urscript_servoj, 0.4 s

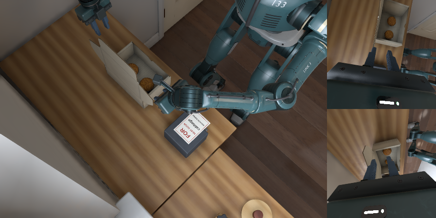R joints 101 50 -81 65 -79 105 -70, 541 -357 225, 1 21 -98, -100 3 -1, 30. L joints 87 8 -60 53 95 -90 -47, 580 -30 213, -3 -55 -84, -100 4 1, 30. Torso joints 364. Base. Camera 899 273 1239, -26 -24 -93, -68 73 0
servoj([1.7623, 0.8776, -1.4128, 1.1352, -1.3854, 1.8245, -1.2172]) # right
rq_move(185) # right
servoj([1.5251, 0.1333, -1.0514, 0.9227, 1.6552, -1.5649, -0.8171]) # left
rq_move(185) # left
set_torso([0.364])
set_base([0.000, 0.000, 0.0000])

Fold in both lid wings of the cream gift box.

servoj([1.7763, 0.6751, -1.4380, 0.6730, -1.4539, 1.8356, -1.4778]) # right
servoj([1.5654, 0.0527, -1.0326, 0.7027, 1.6600, -1.5736, -0.9494]) # left
set_base([0.000, 0.000, -0.0001])
